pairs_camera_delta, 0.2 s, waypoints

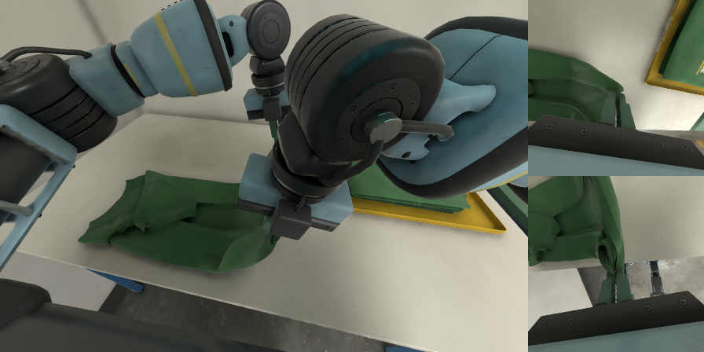R 12 82 266, -20 66 72, 97 25 4, 4. L 40 -84 422, 20 70 68, 97 -3 -25, 5. Base. Head 9 46. Camera 459, 0 -70 -72

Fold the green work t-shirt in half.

R: position x=+0 y=+0 z=+0 grip=+1 | L: position x=+0 y=+0 z=+0 rotation rx=+0.0 ry=+0.0 rz=-0.1 grip=-1 | base forward=+0 left=+3 turn_left=+0.0
